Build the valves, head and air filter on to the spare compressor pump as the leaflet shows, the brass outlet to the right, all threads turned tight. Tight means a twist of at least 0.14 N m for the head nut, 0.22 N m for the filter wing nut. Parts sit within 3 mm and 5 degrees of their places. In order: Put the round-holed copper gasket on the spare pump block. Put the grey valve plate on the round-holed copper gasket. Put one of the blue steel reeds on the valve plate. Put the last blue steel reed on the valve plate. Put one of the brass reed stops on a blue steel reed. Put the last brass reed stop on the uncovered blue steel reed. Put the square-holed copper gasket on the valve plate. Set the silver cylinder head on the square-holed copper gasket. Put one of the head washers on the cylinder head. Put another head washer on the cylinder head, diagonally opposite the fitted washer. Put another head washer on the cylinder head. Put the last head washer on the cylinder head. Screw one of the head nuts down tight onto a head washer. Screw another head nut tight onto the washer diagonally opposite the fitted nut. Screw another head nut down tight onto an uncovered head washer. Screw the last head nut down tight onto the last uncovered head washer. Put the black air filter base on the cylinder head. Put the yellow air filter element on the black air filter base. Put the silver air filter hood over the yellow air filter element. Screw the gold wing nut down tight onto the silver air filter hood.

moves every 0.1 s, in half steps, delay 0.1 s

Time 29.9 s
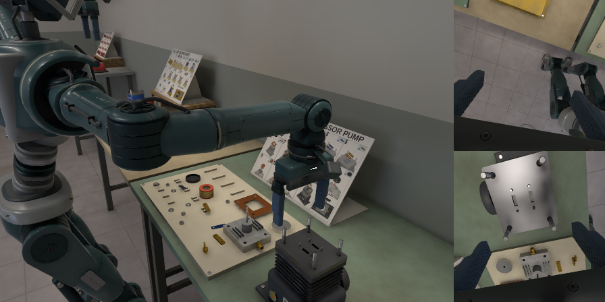C524 R535596395502600499414501450104e466542361 L371526580499600501559501420110e305488548

R438524596496502500500
R440530593
R440534593498502499500
R440536593496502498500e531488528 Le500500500
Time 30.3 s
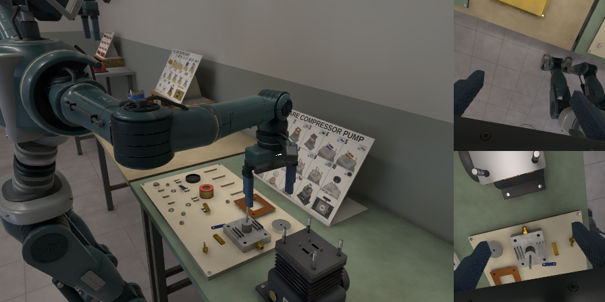C524 R522600414503600496413500451104e468542362 L371526580499600501559501420110e305488548

R440536593
R442532592496502498500
R441536591496502500500
R442534592
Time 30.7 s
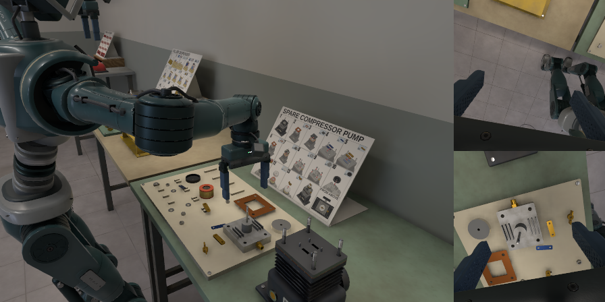C524 R510608434504600493412501452104e475540370 L371526580499600501559501420110e305488548

R442534592498502499500e551490579
R442534589496502498500e551490588
R443534590496502498500e547496595
R442534592496502498500
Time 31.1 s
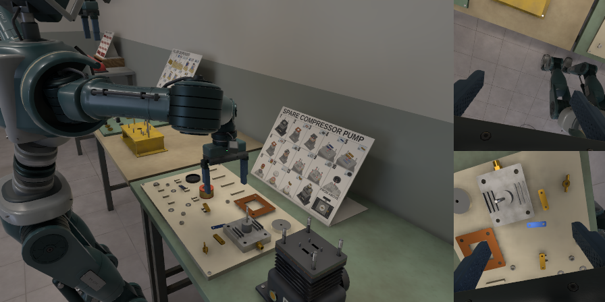C524 R499614450505599491412500453104e486538386 L371526580499600501559501420110e305488548

R443536590496502498500
R442534592496502498500
R443536590
R442534592498500499500
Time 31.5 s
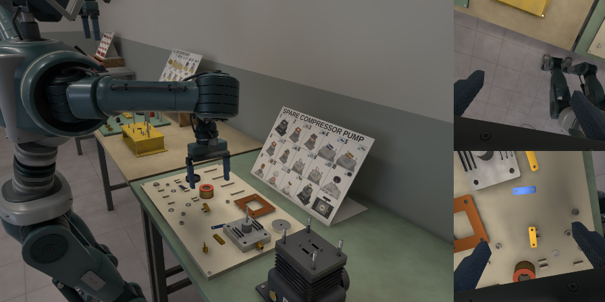C524 R486622469506599488411500454104e494540409 L371526580499600501559501420110e305488548

R442534592497500496500e497522621
R442534592497502496500e487524618
R444534593496502498500e478530615
R445536591496502498500e468532612
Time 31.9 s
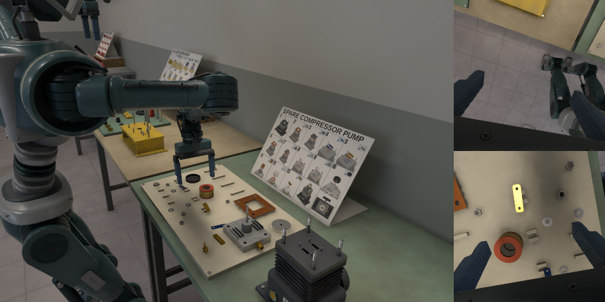C524 R472630491508599485411500455104e493545434 L371526580499600501559501420110e305488548

R445534586e462532602
R449528579499500497500e460532585
R461522561e465528563
R476516541498500499500e473520542
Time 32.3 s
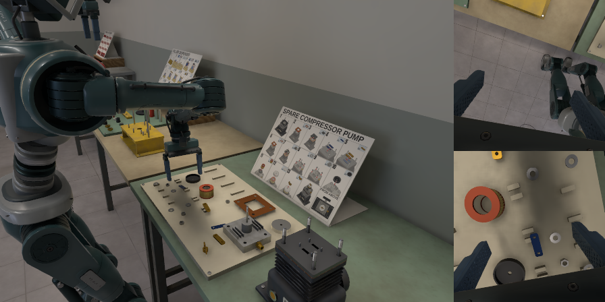C524 R461637509508598482410500456104e486552456 L371526580499600501559501420110e305488548

R488508523e486506522
hold
hold
hold
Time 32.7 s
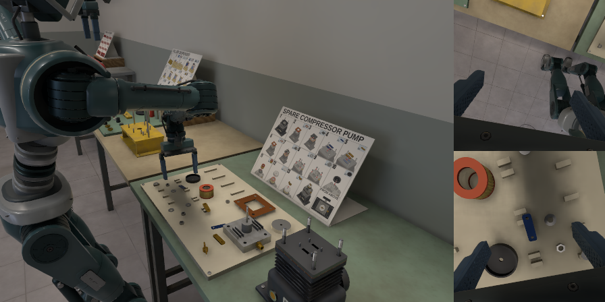C524 R457639514509598481410500456104e482555462 L371526580499600501559501420110e305488548

R500504500502500501460
R499510502502500501460
R498512504502500501460
R498512504501498498460
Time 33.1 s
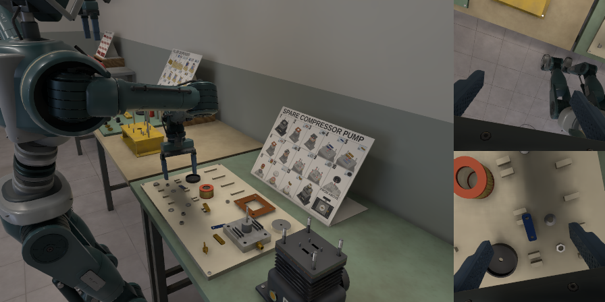C524 R457640514508598482410500456092e482555461 L371526580499600501559501420110e305488548

R499510502501498498460
R499510502502498501460
R498510504502498501460
R498512504502498501466
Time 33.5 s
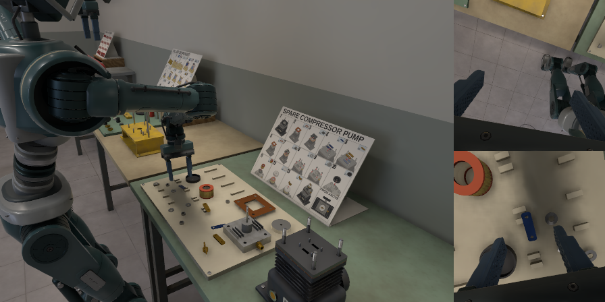C524 R457641515509598483410501455061e481556462 L371526580499600501559501420110e305488548

R498514504
R499518502502500501500
R500526500
R502532496
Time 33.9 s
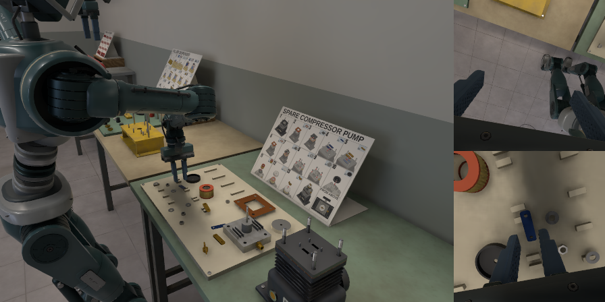C524 R456645516508598484411500454022e481558462 L371526580499600501559501420110e305488548

R502530496
R501520498
R501510498
hold
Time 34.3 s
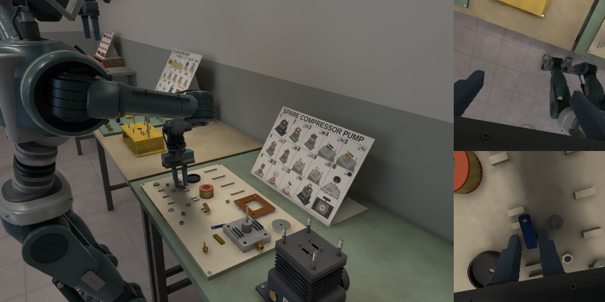C524 R457650515508598485411500455022e480561462 L371526580499600501559501420110e305488548

hold
R501502498500500500497
hold
hold
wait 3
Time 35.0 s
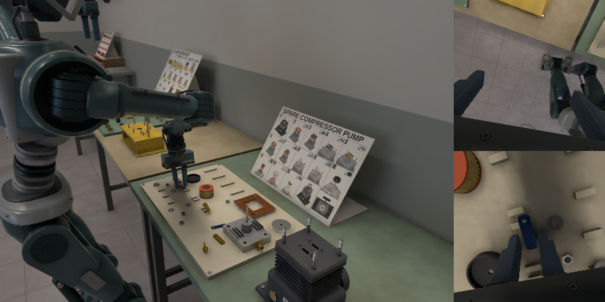C524 R457650515508599485411501454020e480561462 L371526580499600501559501420110e305488548

R498502499500500500497
hold
R498502499499500502497
hold
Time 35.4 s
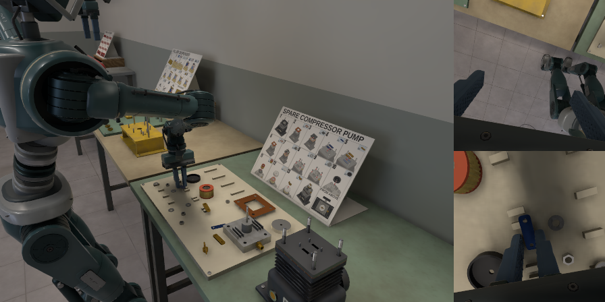C524 R457650515509599485411501454016e480561462 L371526580499600501559501420110e305488548

R500502500500500500497
hold
hold
hold
R500480500
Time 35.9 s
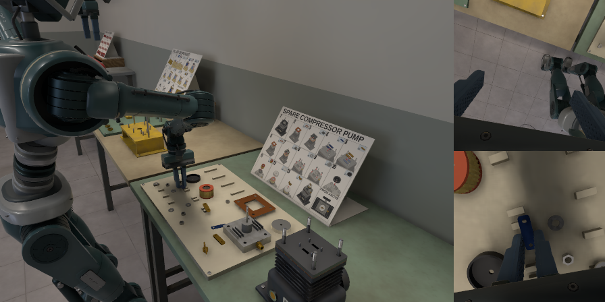C524 R457650515508599485411501454014e480561462 L371526580499600501559501420110e305488548

R502460496
R520448470501500503500
R539450439503498504500
R555456418
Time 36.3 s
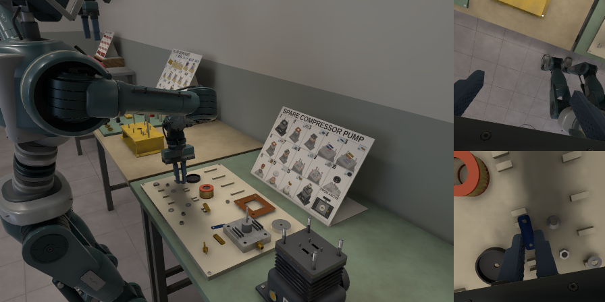C524 R458644513508599485411500454014e483557459 L371526581499600501559501420110e305488548

R558460413504500502500
R558462413503500504500
R558460413503498504500
R558462411504498502500e517464387
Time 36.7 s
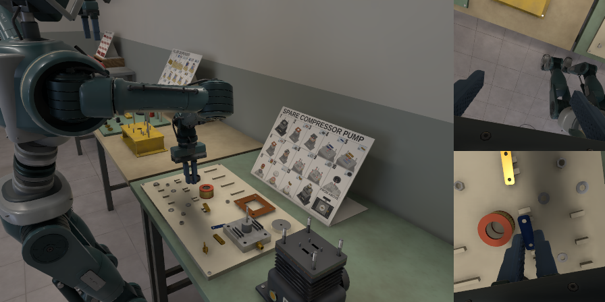C524 R470635496506599489411500454014e492549438 L371526580499600501559501420110e305488548

R558462411504500502500e508462387
R558462411503500504500
R558462413503498504500
R558462413504498502500
